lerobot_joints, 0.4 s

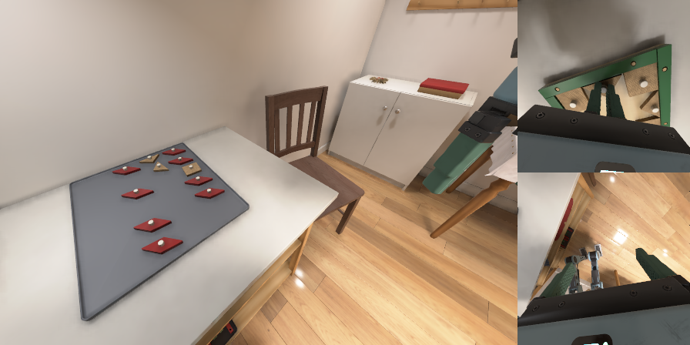R joints 150 58 -76 117 -59 114 -112, 386 -277 275, 0 0 -100, 0 -100 0, 110. L joints 128 113 -92 82 -91 91 -107, 224 756 41, 1 -1 -100, 97 26 0, 10. Torso joints 295. Base. Head 0 41. Camera 232 1 423, 75 1 -66, 1 -100 0
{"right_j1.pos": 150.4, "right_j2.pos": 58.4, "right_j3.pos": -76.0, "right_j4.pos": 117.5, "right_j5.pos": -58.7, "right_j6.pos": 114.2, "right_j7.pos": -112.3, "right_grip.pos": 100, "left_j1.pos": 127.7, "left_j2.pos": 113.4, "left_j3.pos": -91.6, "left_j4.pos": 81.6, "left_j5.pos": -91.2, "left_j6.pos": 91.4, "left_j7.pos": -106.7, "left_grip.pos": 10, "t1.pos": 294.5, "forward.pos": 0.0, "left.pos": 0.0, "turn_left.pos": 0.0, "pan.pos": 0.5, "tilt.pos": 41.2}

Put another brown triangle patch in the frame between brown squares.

{"right_j1.pos": 150.4, "right_j2.pos": 58.4, "right_j3.pos": -76.0, "right_j4.pos": 117.5, "right_j5.pos": -58.7, "right_j6.pos": 114.2, "right_j7.pos": -112.3, "right_grip.pos": 100, "left_j1.pos": 127.6, "left_j2.pos": 113.5, "left_j3.pos": -92.0, "left_j4.pos": 81.4, "left_j5.pos": -91.1, "left_j6.pos": 90.8, "left_j7.pos": -107.0, "left_grip.pos": 24, "t1.pos": 294.5, "forward.pos": 0.0, "left.pos": -0.1, "turn_left.pos": 0.0, "pan.pos": 0.5, "tilt.pos": 41.2}
